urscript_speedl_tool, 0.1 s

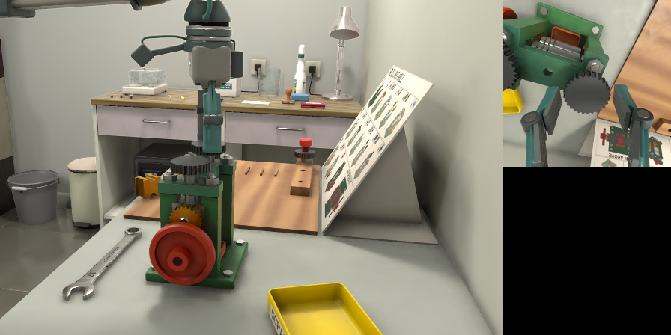R -59 155 681, 0 100 0, -22 0 98, 58. Base. Camera 336, 1 28 96, 100 -3 0

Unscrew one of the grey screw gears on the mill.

speedl(in_tool([0.000, 0.000, 0.000, 0.00, 0.00, 0.00]), a=5)
rq_move(100)
set_base([0.000, 0.000, 0.00])
